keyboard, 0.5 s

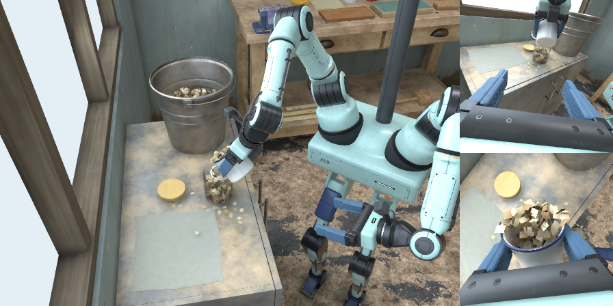R -15 773 885, -38 87 31, 57 -5 82, 81. L 225 787 684, -81 21 55, 56 1 83, 94. Camera 1748, -2 64 77, 100 3 0

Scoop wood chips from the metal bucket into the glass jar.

R> a4 f12 w2 k10 l15 x10
